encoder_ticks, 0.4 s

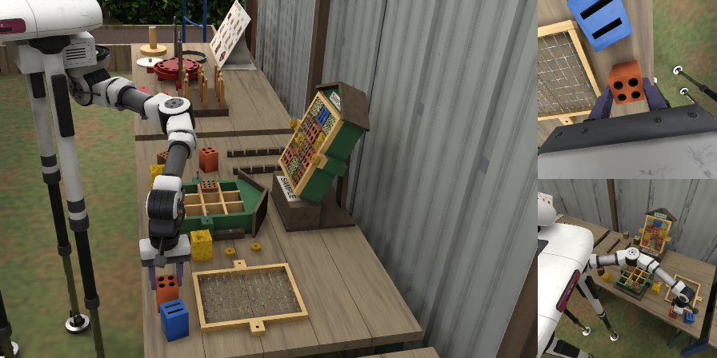R joints 63 92 101 63 83 82 -18, 192 -647 833, 0 1 -100, -96 29 0, 50. Torso joints 619. Base. Camera -198 -1605 1730, 49 71 -51, 84 -54 6
2769,3094,3192,2761,2994,2979,1839,50,619,0,0,2048

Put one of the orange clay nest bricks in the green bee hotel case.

2683,3143,3174,2905,2974,2994,1673,41,619,0,0,2048
